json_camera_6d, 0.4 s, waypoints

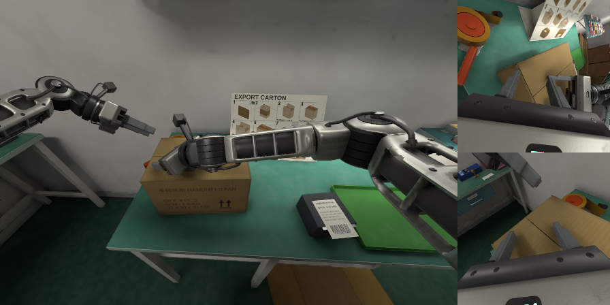R -184 12 461, -72 7 69, 54 -56 62, 76. L -258 -68 489, 72 34 60, 64 -2 -76, 54. Base. Head 0 42. Camera 526, 0 -74 -67
{"right": {"position": [-0.184, 0.012, 0.461], "rotation": [-0.431, -0.825, -0.365, 0.544, -0.560, 0.625], "gripper": 0.076}, "left": {"position": [-0.258, -0.068, 0.489], "rotation": [0.250, -0.940, 0.233, 0.645, -0.018, -0.764], "gripper": 0.054}, "base": [0.000, 0.000, 0.000], "head": [0.001, 0.734]}

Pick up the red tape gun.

{"right": {"position": [-0.182, 0.020, 0.469], "rotation": [-0.451, -0.822, -0.348, 0.544, -0.562, 0.623], "gripper": 0.076}, "left": {"position": [-0.264, -0.068, 0.501], "rotation": [0.010, -0.909, 0.417, 0.696, -0.293, -0.656], "gripper": 0.054}, "base": [0.000, 0.000, 0.000], "head": [-0.001, 0.734]}
